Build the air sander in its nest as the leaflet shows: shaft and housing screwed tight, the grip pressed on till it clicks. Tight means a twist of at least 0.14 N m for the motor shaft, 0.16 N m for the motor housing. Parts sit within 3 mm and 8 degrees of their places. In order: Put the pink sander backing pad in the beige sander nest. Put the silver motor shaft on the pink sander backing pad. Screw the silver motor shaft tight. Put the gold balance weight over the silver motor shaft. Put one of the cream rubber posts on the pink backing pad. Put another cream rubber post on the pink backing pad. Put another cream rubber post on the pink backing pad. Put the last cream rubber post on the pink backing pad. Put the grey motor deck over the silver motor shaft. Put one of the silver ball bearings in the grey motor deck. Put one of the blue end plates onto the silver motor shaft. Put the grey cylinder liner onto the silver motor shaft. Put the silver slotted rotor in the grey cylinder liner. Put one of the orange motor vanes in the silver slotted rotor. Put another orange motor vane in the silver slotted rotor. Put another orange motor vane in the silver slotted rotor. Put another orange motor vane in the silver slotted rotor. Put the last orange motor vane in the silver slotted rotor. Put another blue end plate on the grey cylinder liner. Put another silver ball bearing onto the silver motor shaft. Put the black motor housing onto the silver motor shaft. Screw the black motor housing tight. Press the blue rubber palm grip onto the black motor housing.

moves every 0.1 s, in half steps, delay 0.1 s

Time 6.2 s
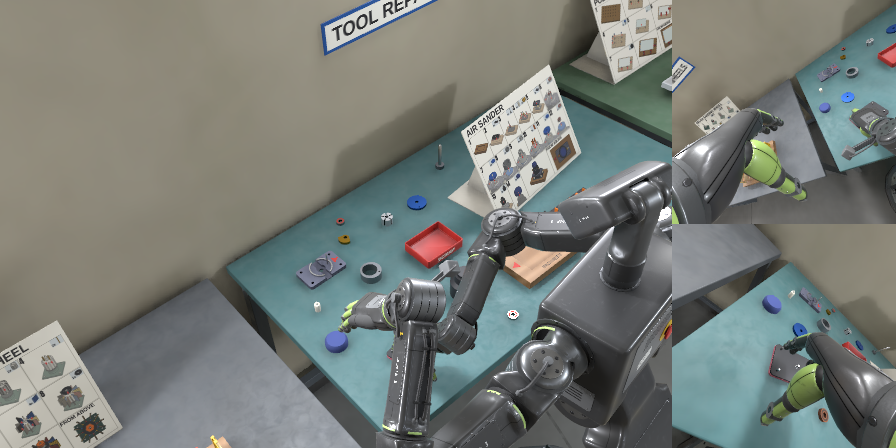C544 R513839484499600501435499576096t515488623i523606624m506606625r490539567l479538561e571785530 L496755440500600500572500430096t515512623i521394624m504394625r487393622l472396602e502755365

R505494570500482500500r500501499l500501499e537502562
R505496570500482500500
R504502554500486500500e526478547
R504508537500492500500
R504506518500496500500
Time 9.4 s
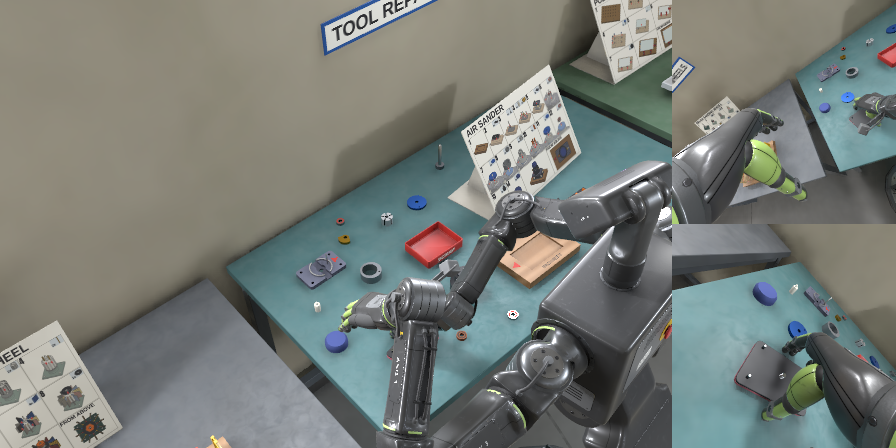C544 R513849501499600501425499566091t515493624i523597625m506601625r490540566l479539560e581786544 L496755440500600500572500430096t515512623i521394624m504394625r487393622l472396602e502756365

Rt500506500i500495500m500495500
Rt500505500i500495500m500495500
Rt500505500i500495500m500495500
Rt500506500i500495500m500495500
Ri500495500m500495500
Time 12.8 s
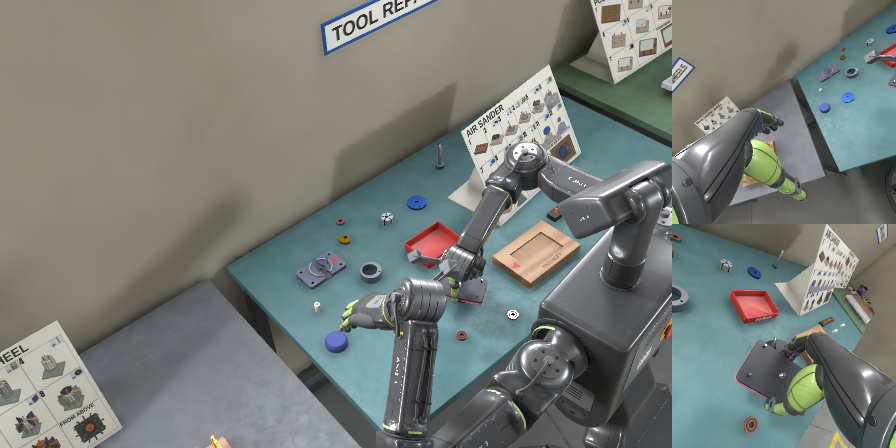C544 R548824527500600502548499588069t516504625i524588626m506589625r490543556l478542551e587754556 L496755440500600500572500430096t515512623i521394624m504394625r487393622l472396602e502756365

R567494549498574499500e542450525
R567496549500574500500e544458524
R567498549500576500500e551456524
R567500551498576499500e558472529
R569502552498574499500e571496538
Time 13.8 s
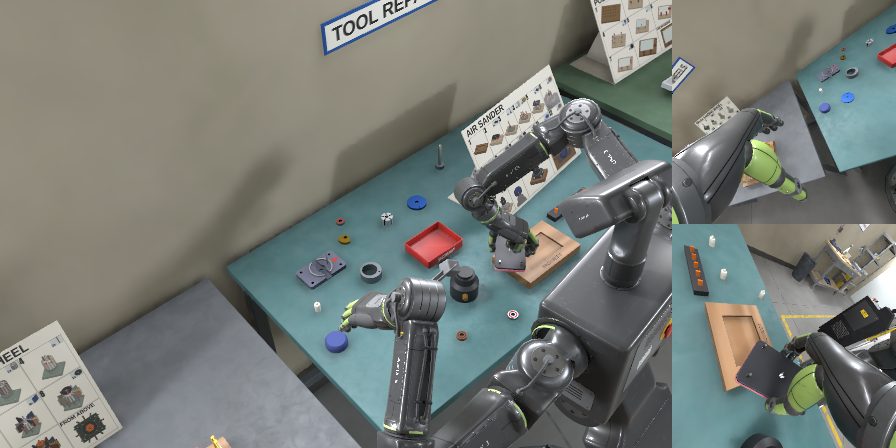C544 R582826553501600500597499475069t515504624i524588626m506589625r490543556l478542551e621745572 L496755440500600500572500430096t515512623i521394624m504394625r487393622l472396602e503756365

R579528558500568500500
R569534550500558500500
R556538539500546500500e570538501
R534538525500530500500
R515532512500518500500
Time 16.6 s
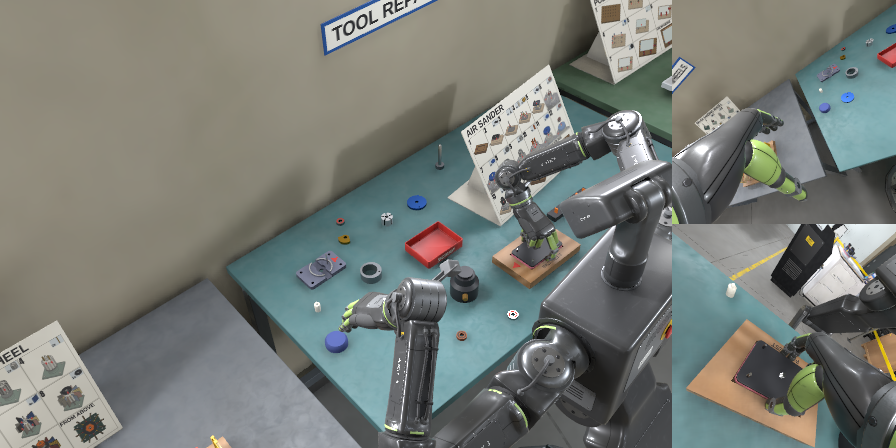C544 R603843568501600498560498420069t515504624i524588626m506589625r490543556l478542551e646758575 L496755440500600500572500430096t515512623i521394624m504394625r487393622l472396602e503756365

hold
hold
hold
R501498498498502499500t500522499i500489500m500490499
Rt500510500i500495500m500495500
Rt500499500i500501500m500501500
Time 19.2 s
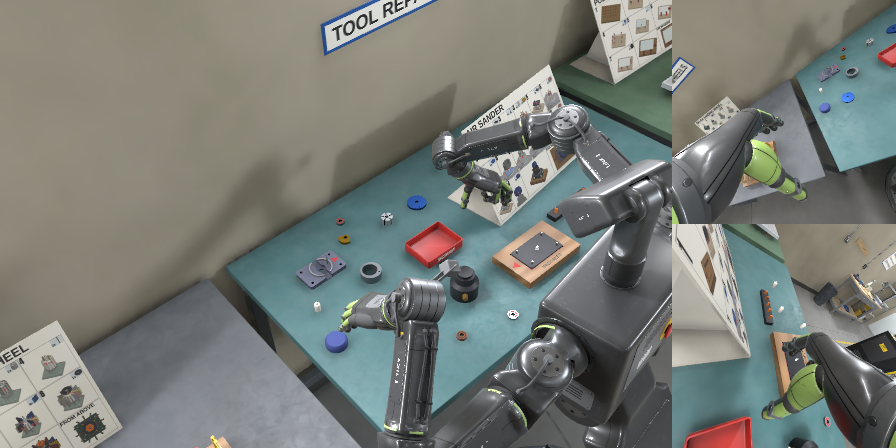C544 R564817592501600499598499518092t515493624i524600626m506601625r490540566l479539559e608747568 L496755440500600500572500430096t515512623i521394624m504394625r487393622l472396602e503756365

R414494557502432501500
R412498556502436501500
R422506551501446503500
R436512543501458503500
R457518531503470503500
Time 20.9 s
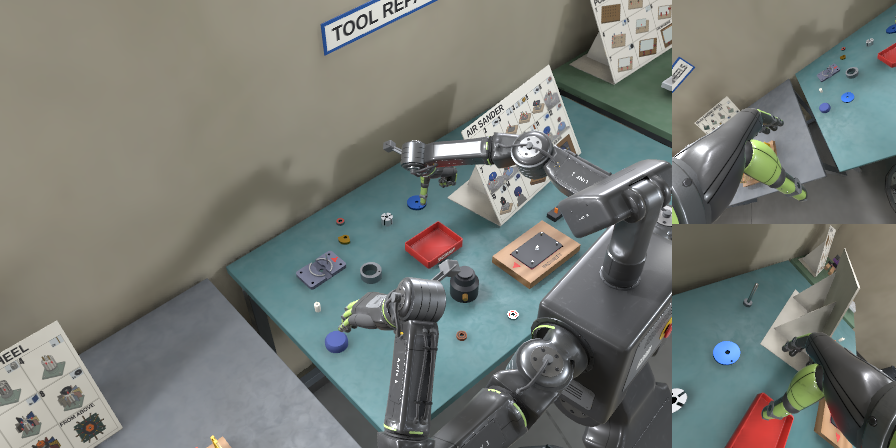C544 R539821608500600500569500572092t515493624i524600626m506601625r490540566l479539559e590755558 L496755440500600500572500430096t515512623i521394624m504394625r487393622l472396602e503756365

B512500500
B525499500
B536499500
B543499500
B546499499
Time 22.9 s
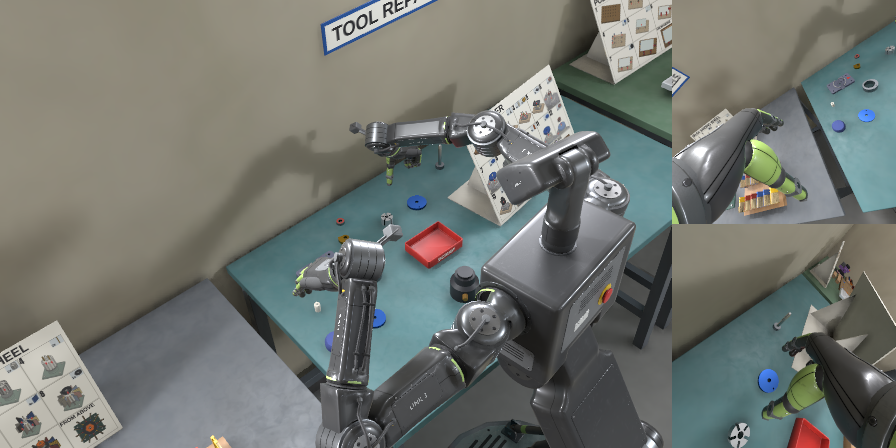C544 R517821631500600500570500572092t515493624i524600626m506601625r490540566l479539559e568755581 L474755463500600500572500430096t515512623i521394624m504394625r487393622l472396602e481756387

R518498515515510512500
R526494522526516518500
R532492524534522523500
R536494523546528527500
R537496526554532528500e529508519
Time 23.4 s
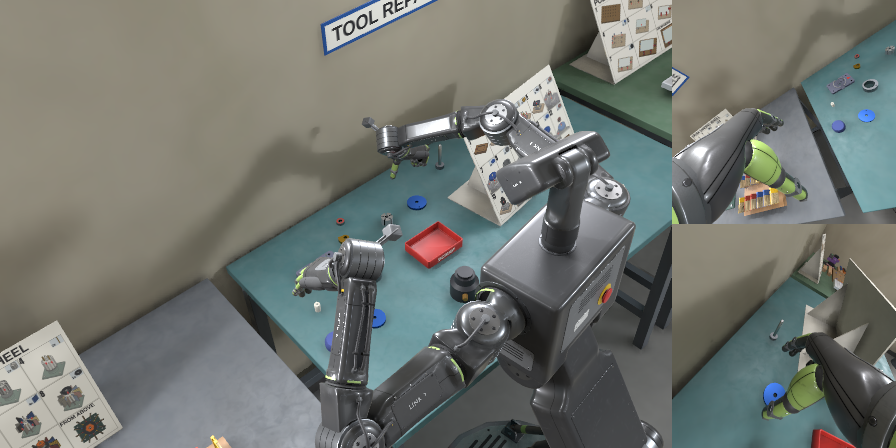C544 R523820637485595528581495558092t515493624i524600626m506601625r490540566l479539559e578750587 L474755463500600500571500430096t515512623i521394624m504394625r487393622l472396602e481756387

R535500527557534525500e513526511
R532504528558536523500e492530499
R530504528553532517500
R529506525547526512500
R523508519535520508500
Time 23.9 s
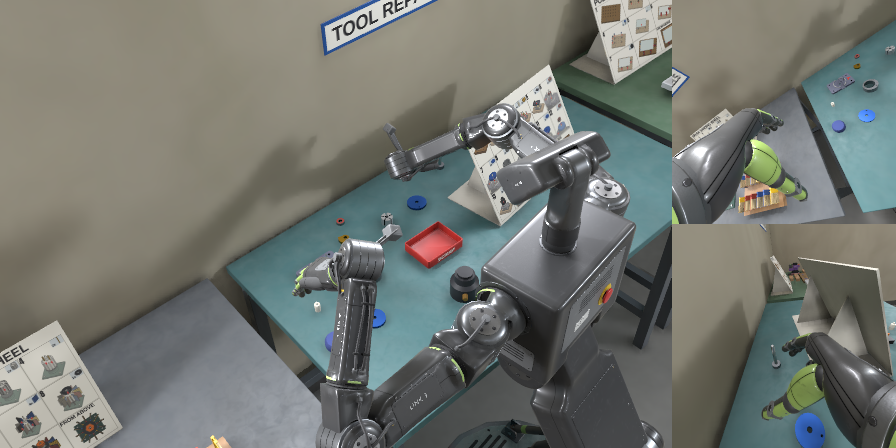C544 R530820646485569571595489531092t515493624i524600626m506601625r490540566l479539559e579755588 L474755463500600500572500430096t515512623i521394624m504394625r487393622l472396602e481756387

R519510513524514504500
R510506508512506502500
hold
R503498499500500500500
hold
hold
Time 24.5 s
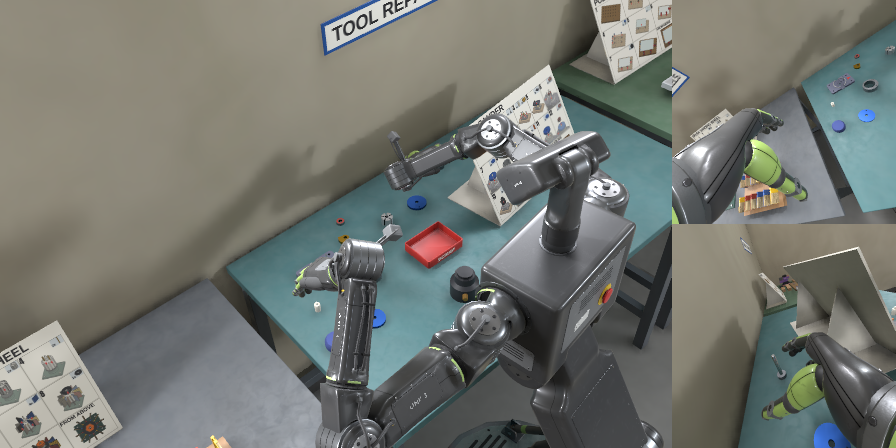C544 R533821649489556582597488521092t515493624i524600626m506601625r490540566l479539559e575761586 L474755463500600500571500430096t515512623i521394624m504394625r487393622l472396602e481756387

Rt500499500i499501500m500493500
Rt500498499i496503499m499470493
Rt500496499i493504499m499449472
Rt500495499i493504498m500455455
Rm501476463
hold
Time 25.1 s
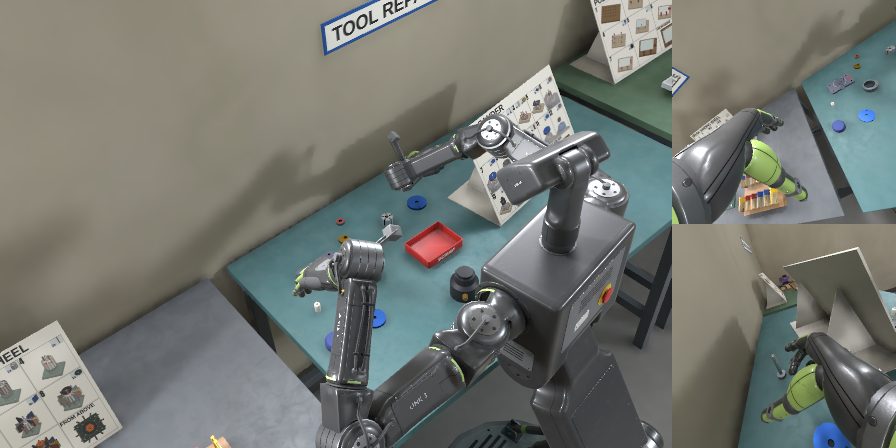C544 R533821648489557582597488521072t515488623i517605624m505546588r490540566l479539559e575761586 L474755463500600500572500430096t515512623i521394624m504394625r487393622l472396602e481756387

Rm501498493
Rm500499495
Rm500500496
hold
hold
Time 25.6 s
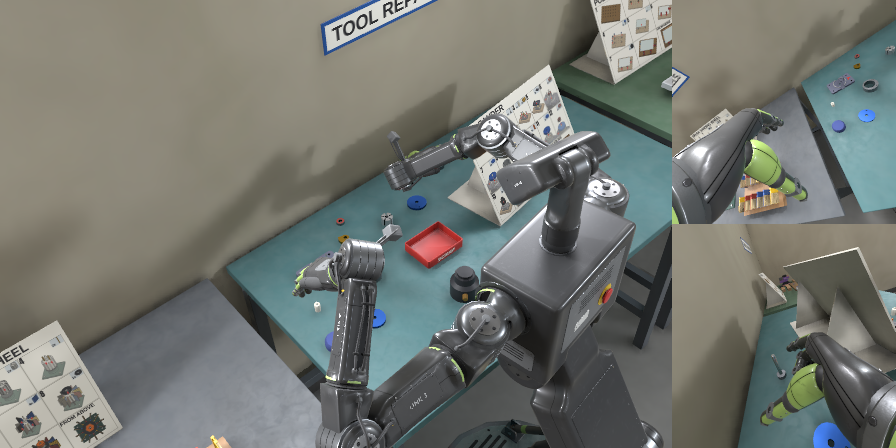C544 R533821648489557582597488521072t515488623i516606623m506544574r490540566l479539559e575761586 L474755463500600500572500430096t515512623i521394624m504394625r487393622l472396602e481756387

hold
R513506507t500503501i499494502e507512505
R522514516t500512501i499481502e516522510
R533524527i500483501e521526512
R540532531t500512500i500489500
R546534533t500511500i500490500
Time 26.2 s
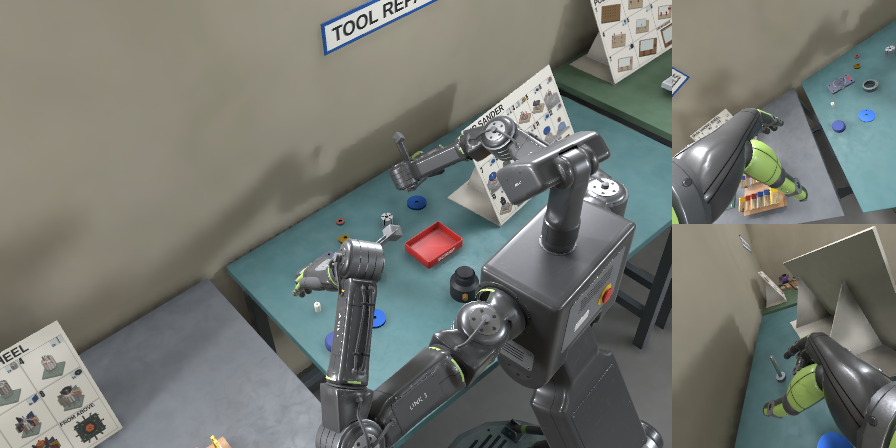C544 R538826653489557582597488521051t515499624i515588625m506544574r490540566l479539559e579764588 L474755463500600500572500430096t515512623i521394624m504394625r487393622l472396602e481755387

R545536535t500513500i500488500
R543534534t500513500i500489500e522536510
R542532532t500511500i500488500e525536509
R536526525500500500500t500510500i500495500
R525518519t500509500i500494500
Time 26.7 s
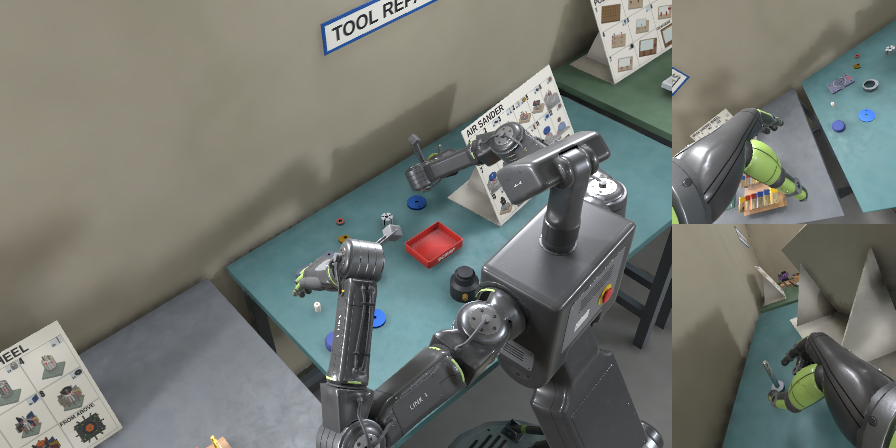C544 R550836662489557582597488521024t515518624i515571626m506544574r490540566l479539559e586772591 L474755463500600500572500430096t515512623i521394624m504394625r487393622l472396602e481756387

R514510507t500498500
Rt500505499i501488498m500500499r500500499l500500499
Rt500504500i500498500m500500501r499500500l500499500
Rt500505500m500500501
R501498503i500501500r500500501l500500501
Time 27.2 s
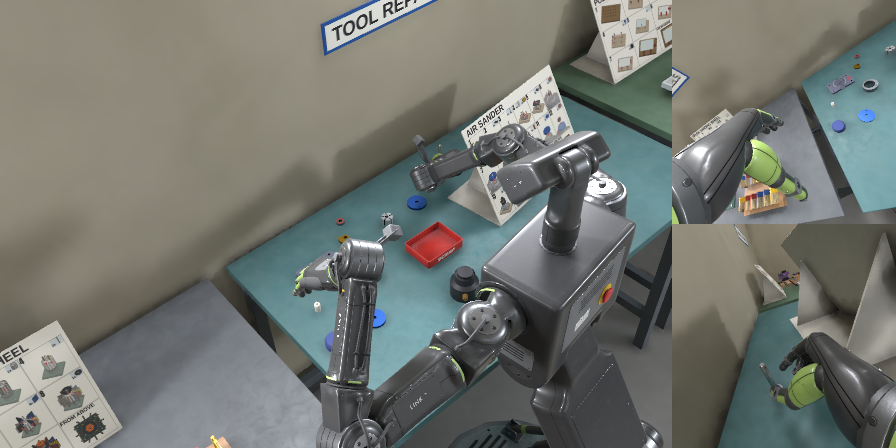C544 R551837663489557582597488521014t515525624i515566625m506543575r490540566l479539559e587773591 L474755463500600500572500430096t515512623i521394624m504394625r487393622l472396602e481756387

R500506513t500501500i500502500
R499514521500502500500
R498518525
R498514523
R500508513
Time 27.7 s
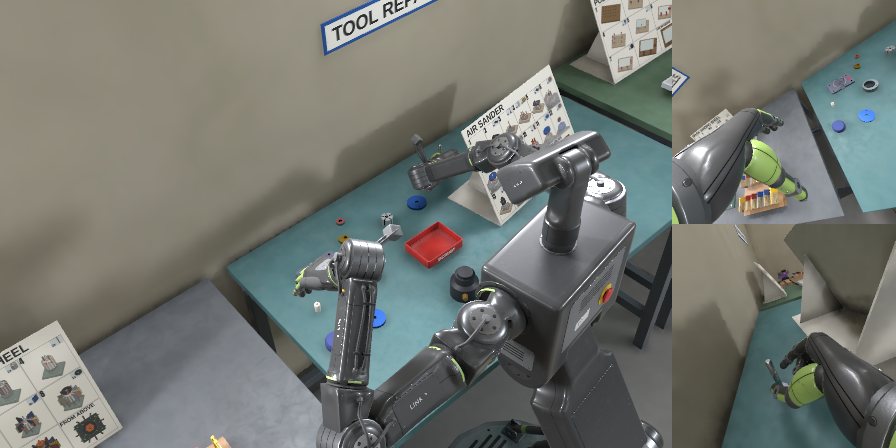C544 R550841669490557582597488520014t515526624i516567625m506544575r490540566l479539560e582779587 L474755463500600500572500430096t515512623i521394624m504394625r487393622l472396602e481756387

hold
hold
hold
R502498501t500505500i500495500
hold
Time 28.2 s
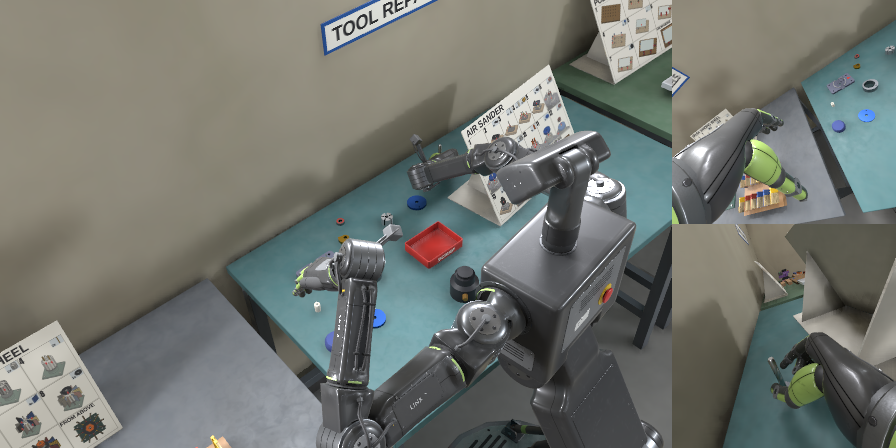C544 R550841669490557582597488520013t515527624i516567626m506544575r490540566l479539560e582780587 L474755463500600500572500430096t515512623i521394624m504394625r487393622l472396602e481756387

Rt500505500i500495500
Rt500504500i500495500
Rt499504500i500495500
Rt499504500i500495500
Rt500504500i501494500
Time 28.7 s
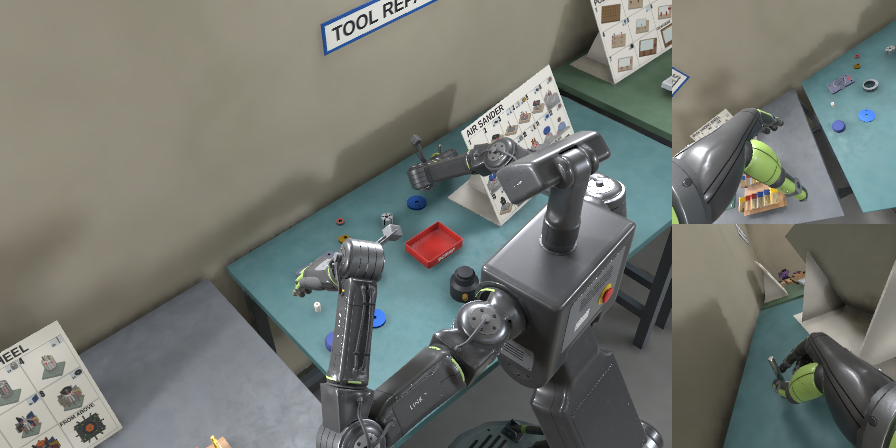C544 R550841669490557582597488520003t515533624i516559626m506544575r490540566l479539560e581780587 L474755463500600500572500430096t515512623i521394624m504394625r487393622l472396602e481756387

Rt500505500i501494500
Rt500502499i500498499
Rt501508497i501492496m500500498r500500499l500500499
Rt501514495i502486494m500500497r500500497l501500497
Rt502518494i503483493m500500497
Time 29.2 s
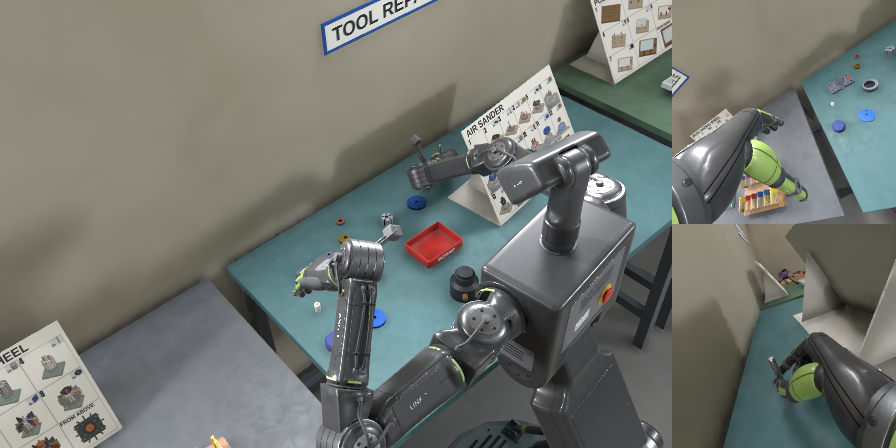C544 R550841669490557582597488520000t515535624i516555625m506544573r490540565l479539559e581780587 L474755463500600500572500430096t515512623i521394624m504394625r487393622l472396602e481756387

Rm500500497r500500497l501501497
Rm500500497r500500497l501500497
Rm500500497r500500497l500500498
Rm500500497r500500497l500500498
hold
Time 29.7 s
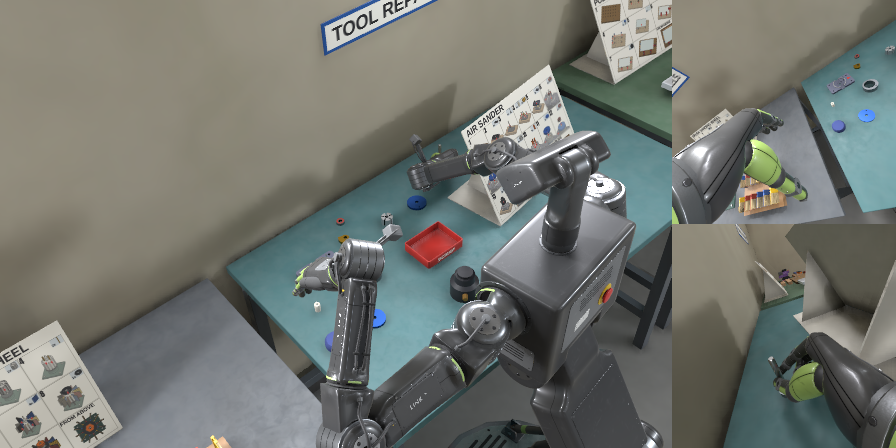C544 R550841669490557582597488520000t515536624i516555625m506544569r490540560l479539555e581780587 L474755463500600500572500430096t515512623i521394624m504394625r487393622l472396602e481756387

Rm500500497r500501497l500501498
hold
Rm500500497l500501498
Rm500500497r500501498
R503496499
R501488496
R495478490m500501499r499502499l500501499
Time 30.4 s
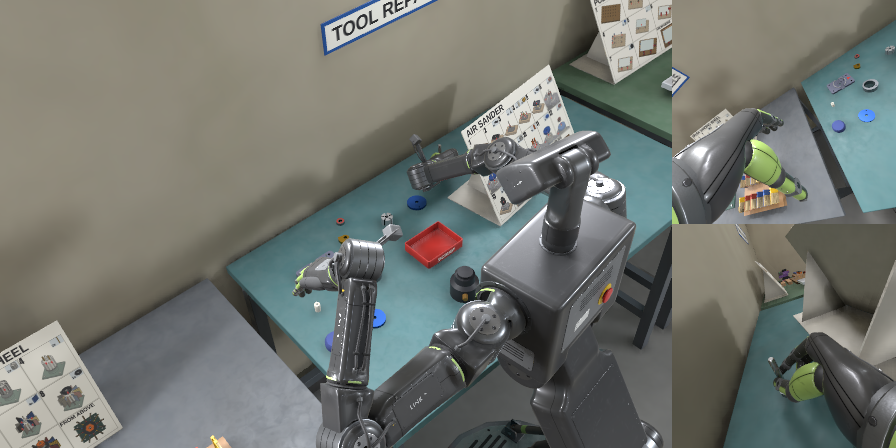C544 R550841669490557582597488520000t514536624i516555625m506544563r490541556l478541552e582779587 L474755463500600500572500430096t515512623i521394624m504394625r487393622l472396602e481756387

R483482475
R470490460
R460496450
R459496447
R459498447500498500500
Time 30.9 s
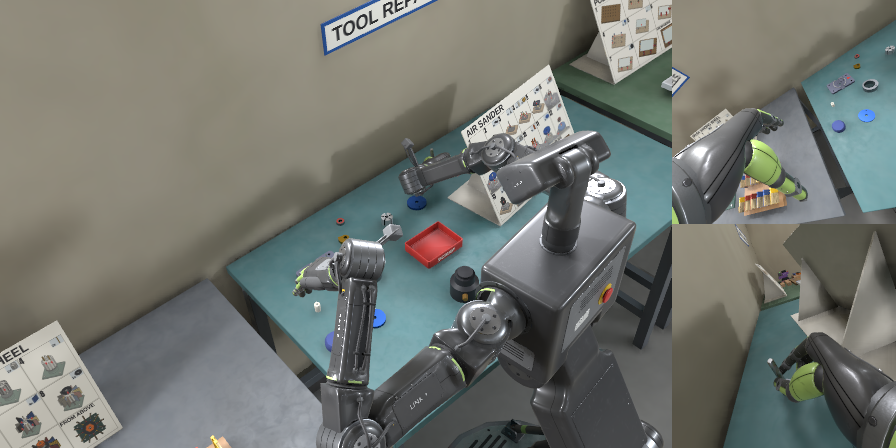C544 R542838660490557582597488520000t514536624i516555625m506545563r490543556l478542551e580777587 L474755463500600500572500430096t515512623i521394624m504394625r487393622l472396602e481756387

R460498450
R469498457
R478500467
R489500483
R498498495
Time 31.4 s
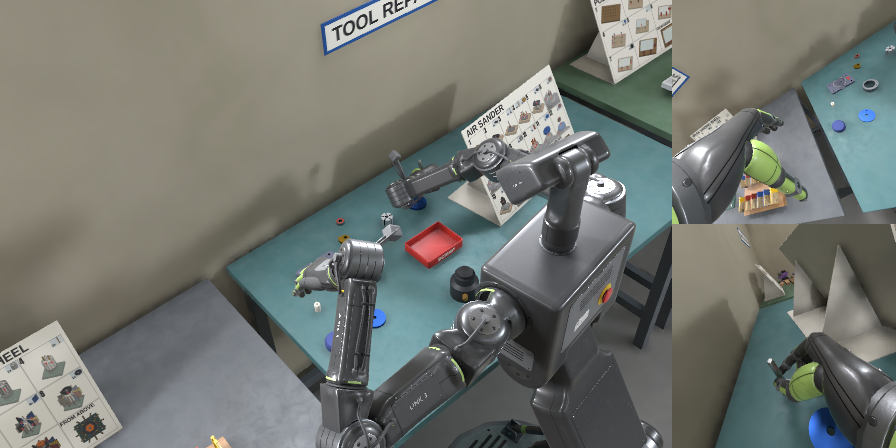C544 R533838649489557582597488521000t514536624i516555625m506545563r490543556l478542551e573777582 L474755463500600500572500430096t515512623i521394624m504394625r487393622l472396602e481755387

hold
hold
hold
hold
R504500499501498503500t504517494i503485494
R506504500504496508500
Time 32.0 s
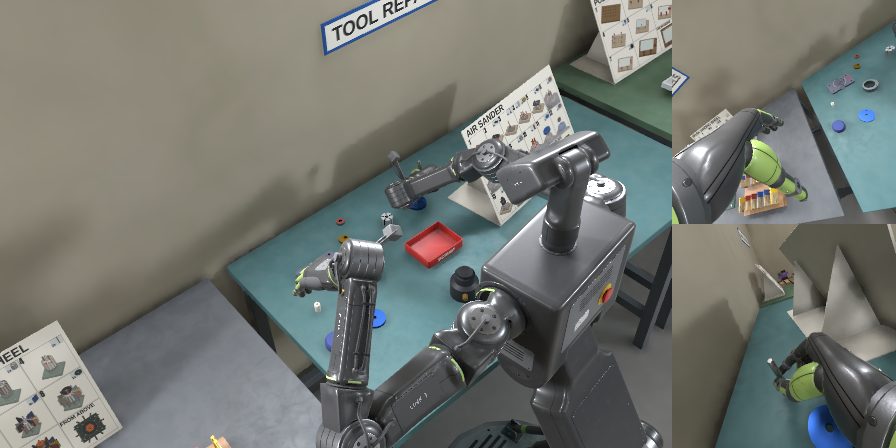C544 R533838649489557582597488521000t514536624i516555625m506545563r490543556l478542551e573777583 L474755463500600500571500430096t515512623i521394624m504394625r487393622l472396602e481755387

R509506499504496508500
R507508498502498505500
R504508499
R503510499499500502500
R503510499
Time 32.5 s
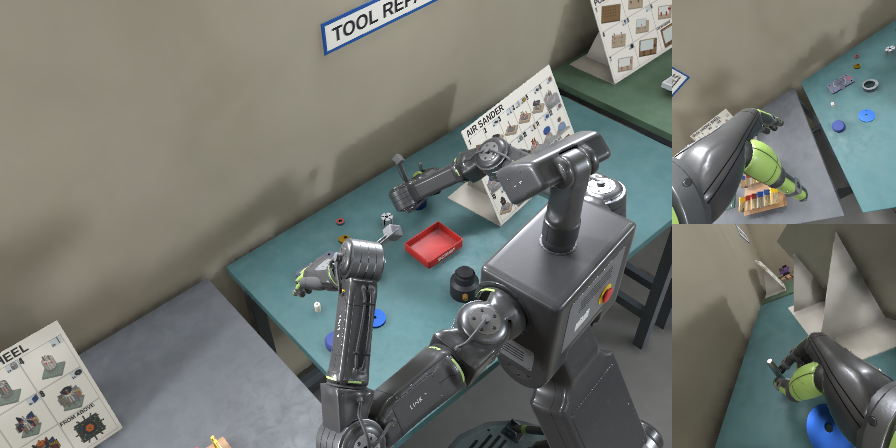C544 R533841649485554583597492523000t515536624i518555625m506545563r490543556l478542551e575778584 L474755463500600500571500430096t515512623i521394624m504394625r487393622l472396602e481756387

R504506499501498503500
R503496499500500500500
hold
hold
hold
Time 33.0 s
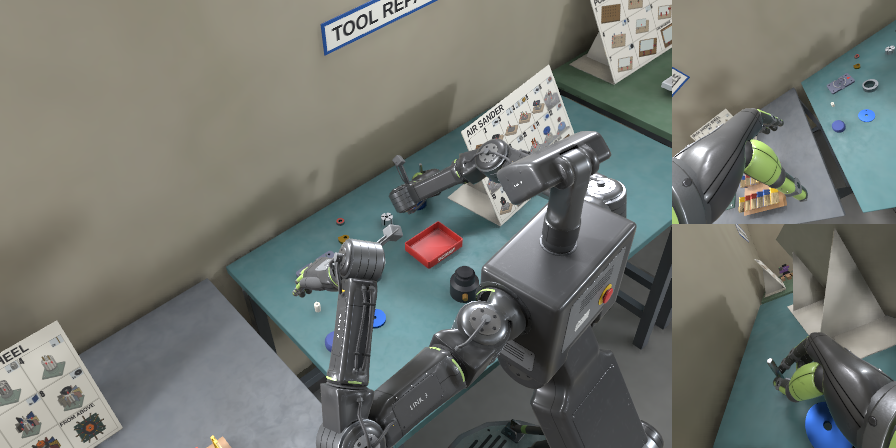C544 R533841649485554583597492523000t515536624i518555625m506545563r490543556l478542551e575778583 L474755463500600500572500430096t515512623i521394624m504394625r487393622l472396602e481755387

hold
hold
R504498501t502510497i500490497
R504498501499500502500t500502500i500498500
Rt500498500i500501500
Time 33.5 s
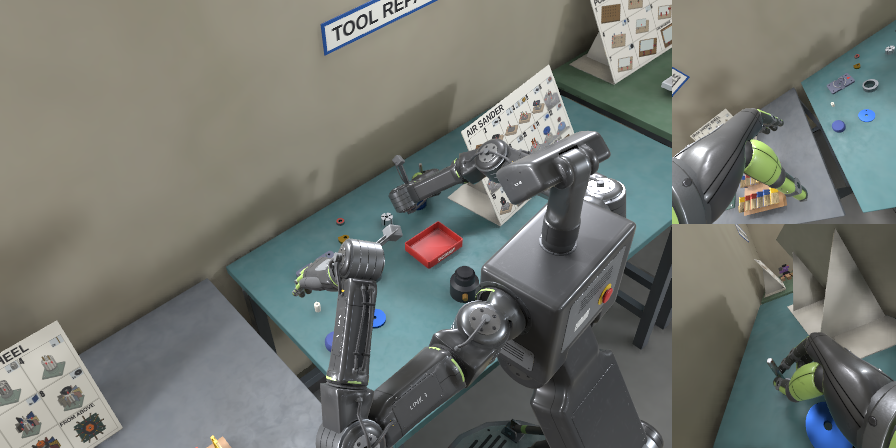C544 R534841649485554583597492523000t515536624i517556626m506545563r490543556l478542551e575778583 L474755463500600500572500430096t515512623i521394624m504394625r487393622l472396602e481756387

Rt500496500i501503500
Rt500492499i500508499m500500502r500499501l500499501
Rt500491500i499511499m500501504r500499502
Rt500494500i498508499m500498507r500498506l501498505
Rt500498500m500498508r500499504l501499503
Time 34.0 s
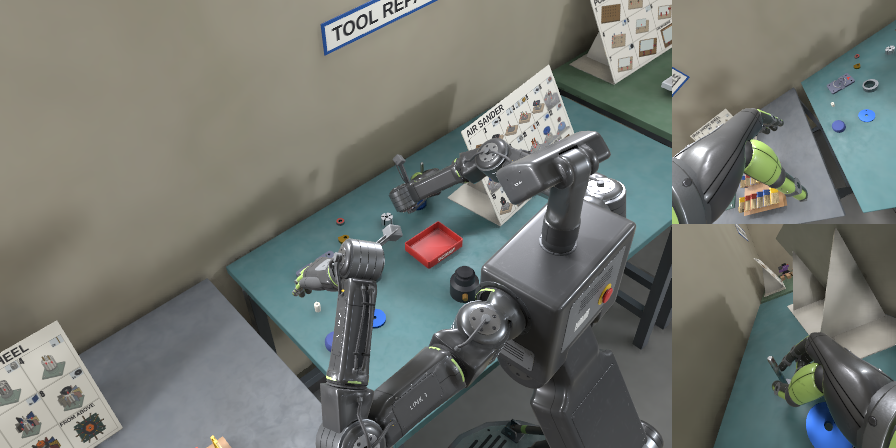C544 R534841649485554582597493523011t515528624i517564625m506545565r490542557l478541551e575778584 L474755463500600500572500430096t515512623i521394624m504394625r487393622l472396602e481755387

R503496499i499500500m500499506l501499506
R503484499m500499503r500498503
R504468501m500500502r500498503l500499504
R504446499r500499503l500500502
R503432499498496499500
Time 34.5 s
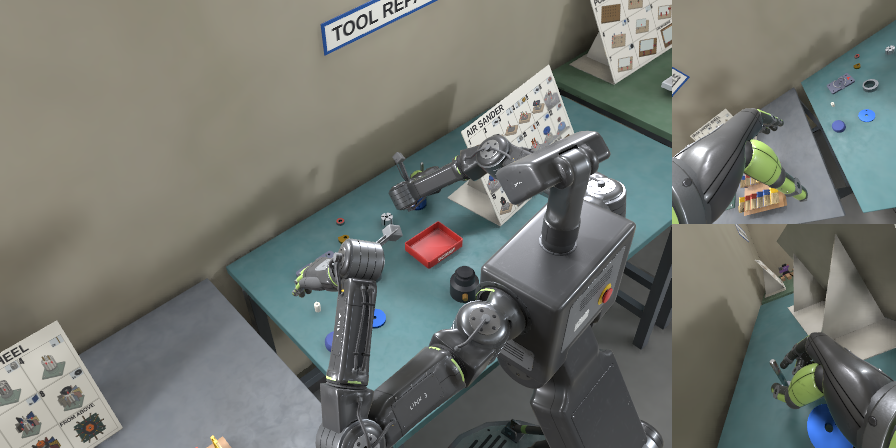C544 R534837649485554582597493523014t515526624i515567625m507543573r490539563l478539559e577773586 L474755463500600500572500430096t515512623i521394624m504394625r487393622l472396602e481756387

R503442503483484494500r500501502
R506462506465470490500
R508478507457460485500
R507486509454456481500
R505488510455456478500
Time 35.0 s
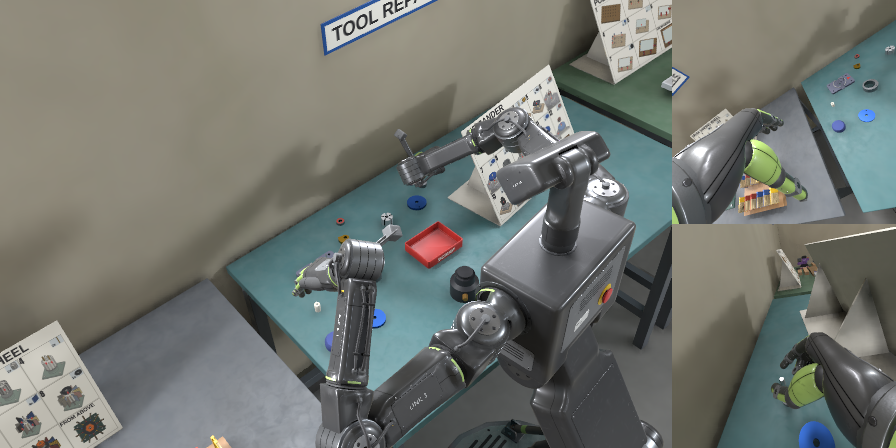C544 R534827649473575561588493547014t515526624i515567625m507543574r490540566l478539560e591758594 L474755463500600500572500430096t515512623i521394624m504394625r487393622l472396602e481755387

R500488511457456472500
R499490508460456469500
R499490508463458468500
R501490509467460467500
R500492506473464469500
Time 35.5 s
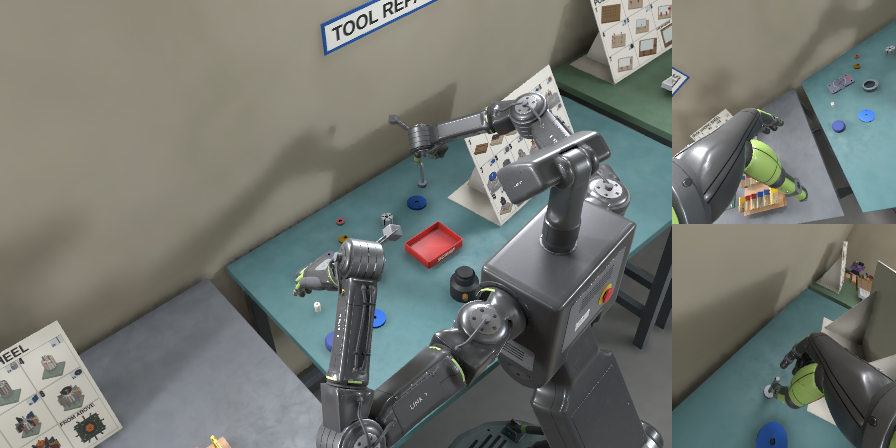C544 R534825650479595521564497577014t515526624i515567625m507543574r490540566l478539560e595754595 L474755463500600500572500430096t515512623i521394624m504394625r487393622l472396602e481756387

R501496504483474477500
R501498503491484484500
R502498501495490490500
R502496501496492492500
R504496501496492494500
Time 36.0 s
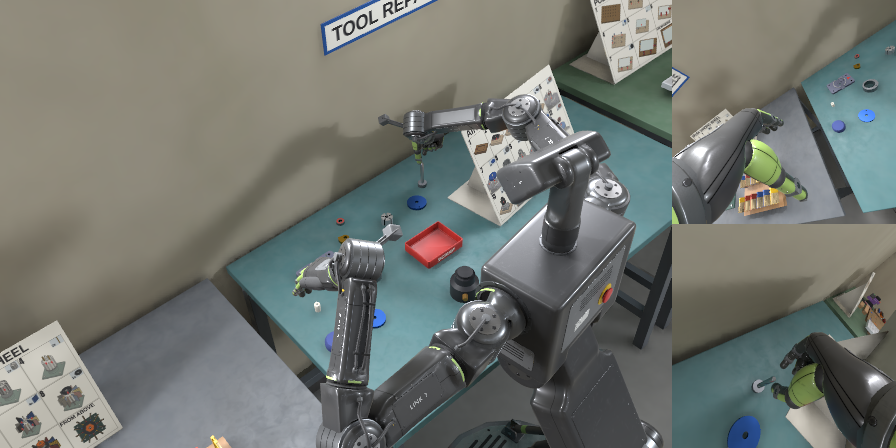C544 R534825651497600503545499589014t515526624i515567625m507543574r490540566l478539560e591754593 L474755463500600500572500430096t515512623i521394624m504394625r487393622l472396602e481756387

R502498501496494494500
R502498501498496495500
hold
hold
hold
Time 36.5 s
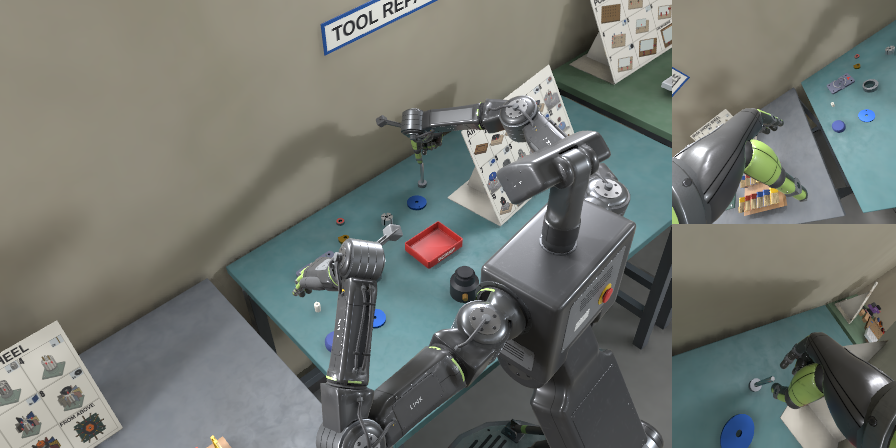C544 R534824651501600500541500591014t515526624i515567625m507543574r490540566l478539560e589755593 L474755463500600500572500430096t515512623i521394624m504394625r487393622l472396602e481756387

Rt500496502i500506502m499500505
Rt500484502i500517502m499505522
Rt500472501i503528501m498527543
Rt500469498i507530498m497551544
Rt500477496m499556526
Rt500488497i505510498m503534507
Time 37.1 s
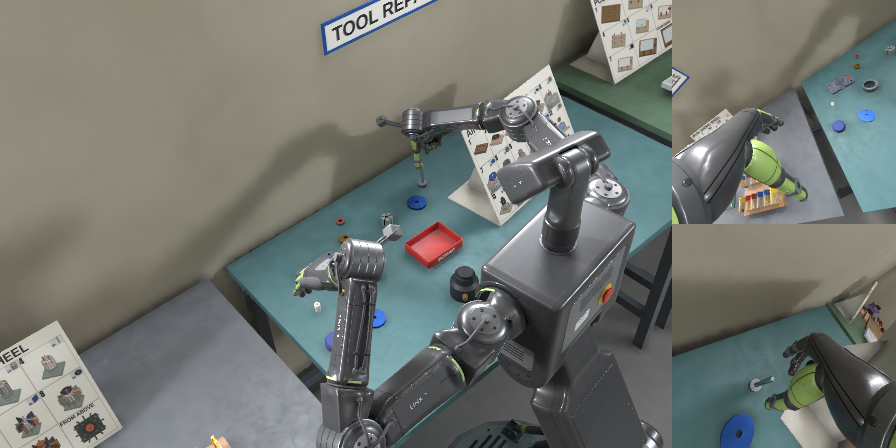C544 R534824651501600500541499591067t515500626i518596627m503568618r490540566l478539560e590755593 L474755463500600500572500430096t515512623i521394624m504394625r487393622l472396602e481756387

Rm503517500
hold
hold
hold
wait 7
Rt500517502i500484502m500488500
